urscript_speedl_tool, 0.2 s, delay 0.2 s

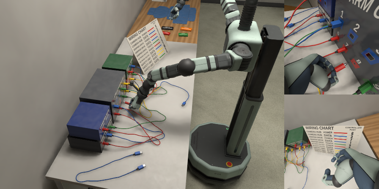R 223 711 1681, -10 53 -84, -55 68 49, 14, tips 14 20 91, 14 58 91, 6 36 62, -8 34 55. L -87 1029 1112, -49 68 54, 18 -53 83, 0, tips 14 -30 90, 16 -43 91, 5 -38 53, -8 -36 47. Base. Camera 1867, -1 65 76, 100 1 0

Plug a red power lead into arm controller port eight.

speedl(in_tool([0.000, -0.002, 0.000, 0.00, 0.00, 0.00]), a=5) # right
rq_move(209) # right
set_thumb([0.000, 0.000, 0.000]) # right
set_index([0.000, 0.000, 0.000]) # right
set_middle([0.000, 0.000, 0.000]) # right
set_ring([0.000, 0.000, 0.000]) # right
speedl(in_tool([0.013, 0.002, 0.030, 0.05, -0.19, -0.11]), a=5) # left
rq_move(255) # left
set_thumb([0.000, 0.000, 0.000]) # left
set_index([0.000, 0.000, 0.000]) # left
set_middle([0.000, 0.000, 0.000]) # left
set_ring([0.000, 0.000, 0.000]) # left
set_base([0.000, 0.000, 0.00])
